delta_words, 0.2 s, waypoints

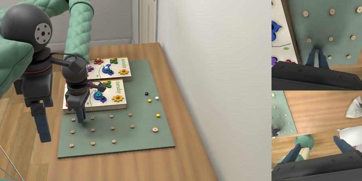R -200 433 536, 0 100 0, 18 0 -98, 110. L -210 739 911, 0 100 0, -17 0 -99, 13. Camera 775, -1 56 83, 100 1 0

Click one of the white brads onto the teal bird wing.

R right 0 L right 12 up 30 away 34 close 13
